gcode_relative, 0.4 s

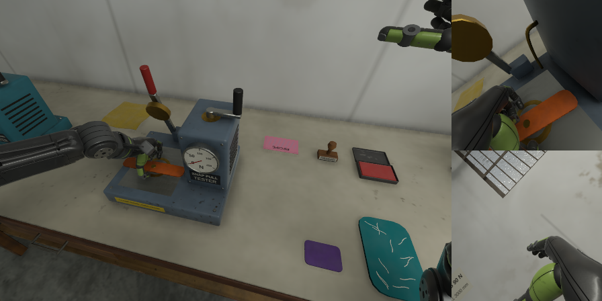R 465 -138 491, 58 80 14, 73 -59 35, 96, tips 15 -12 123, 21 106 124, 4 106 125, -13 107 122, -28 104 102. L 477 338 53, 1 -8 -100, -100 0 -1, 38, tips 15 -9 111, 15 -80 109, 6 -44 74, -10 -40 64, -22 -39 58. Camera 102 21 550, 70 17 -70, 24 -97 0

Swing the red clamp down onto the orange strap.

T1 G91 G1 X-0.3 Y-0.2 Z0.1
T2 G91 G1 X-0.4 Y-0.8 Z27.3 A0.0 B0.0 C0.0 S32.9
T2 M100 (thumb) 1.4 -4.7 -2.1
T2 M100 (ring) 0.0 0.0 0.9
T2 M100 (little) 0.0 0.4 1.0
